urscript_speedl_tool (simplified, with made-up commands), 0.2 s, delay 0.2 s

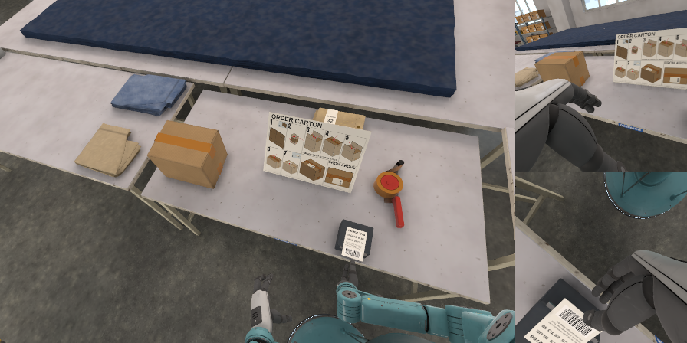R 237 1015 155, 32 34 88, -12 94 -32, 22, tips 15 28 124, 21 65 125, 4 65 125. L -28 803 43, 42 86 27, 45 7 -89, 96, tips 15 12 123, 22 -105 124, 4 -107 125. Base. Camera 1850, -9 87 49, 99 11 0

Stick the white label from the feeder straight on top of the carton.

right: speedl(in_tool([-0.001, -0.018, 0.050, 0.00, 0.00, 0.00]), a=5)
right: rq_move(196)
right: set_thumb([0.000, 0.000, 0.000])
right: set_index([0.000, 0.000, 0.000])
right: set_middle([0.000, 0.000, 0.000])
left: speedl(in_tool([0.000, 0.000, 0.000, 0.00, 0.00, 0.00]), a=5)
left: rq_move(0)
left: set_thumb([0.000, 0.000, 0.000])
left: set_index([0.000, 0.000, 0.000])
left: set_middle([0.000, 0.000, 0.000])
set_base([0.000, 0.000, 0.00])
